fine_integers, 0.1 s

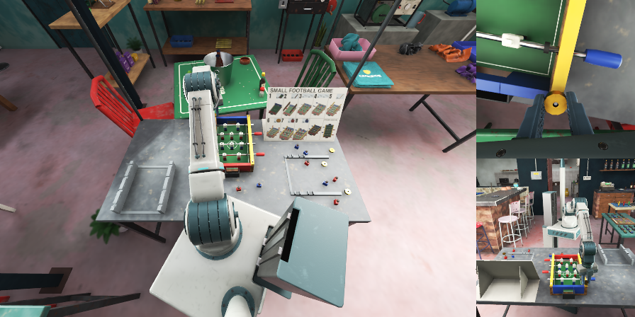R 389 -592 101, 1 0 -100, 76 65 1, 25. Base. Head -67 56. Camera -49 84 813, 22 -51 -83, -92 -39 0
38855,-59226,10086,13105,28453,30,2522,0,0,0,-11743,9786

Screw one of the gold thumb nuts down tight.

38898,-59219,10069,13097,28459,31,1528,1,0,-1,-11732,9782
